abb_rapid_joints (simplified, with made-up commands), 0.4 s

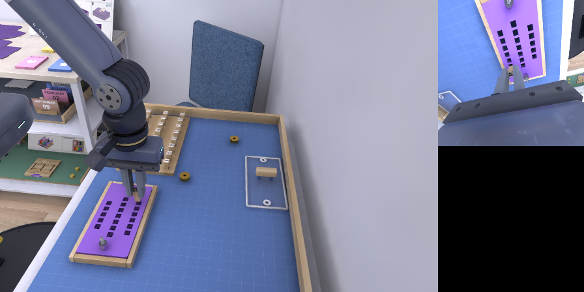R joints 10 48 89 0 44 -101, 511 -83 73, -1 0 -100, -100 -1 1, 12. Torso joints 538. Base. Camera 689 -509 518, -4 80 -60, 100 8 5
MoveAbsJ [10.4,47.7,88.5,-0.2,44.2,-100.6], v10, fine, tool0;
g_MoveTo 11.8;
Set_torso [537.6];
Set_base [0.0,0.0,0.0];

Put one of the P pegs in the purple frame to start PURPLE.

MoveAbsJ [10.4,50.3,88.4,-0.2,41.7,-100.6], v60, fine, tool0;
g_MoveTo 0.0;
Set_base [-0.2,0.0,0.0];
